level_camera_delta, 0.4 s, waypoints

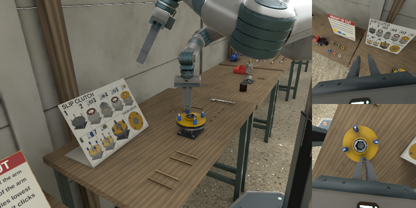R 140 507 1142, 0 100 0, -98 0 21, 12. L -56 161 778, -48 88 3, 7 0 100, 28. Base. Camera 628, -2 39 92, 100 5 0

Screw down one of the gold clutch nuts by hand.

R500500500500601500496 L500500500 B500500500
